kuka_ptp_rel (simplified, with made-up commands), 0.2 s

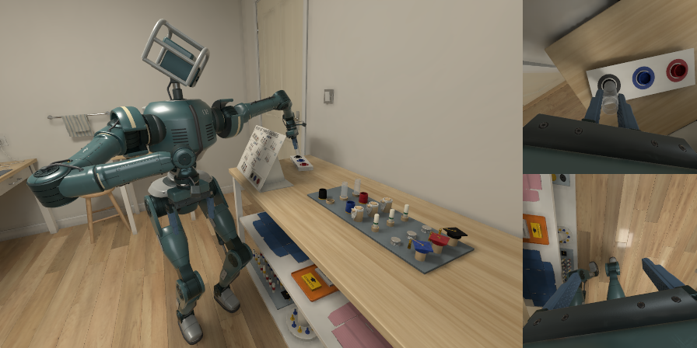R joints 70 48 -75 121 -101 97 -110, 379 -173 108, 0 0 -100, 0 -100 0, 110. L joints 136 71 84 61 -109 -68 -104, 6 785 97, 21 10 -97, 44 -90 1, 25. Torso joints 359. Base. Camera 986 -440 484, -69 63 -34, 69 73 -5

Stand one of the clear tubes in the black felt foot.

L: PTP_REL {A1 -0.12, A2 0.32, A3 0.75, A4 -0.01, A5 -0.20, A6 0.66, A7 -0.11}
L: GRIP(19.1)
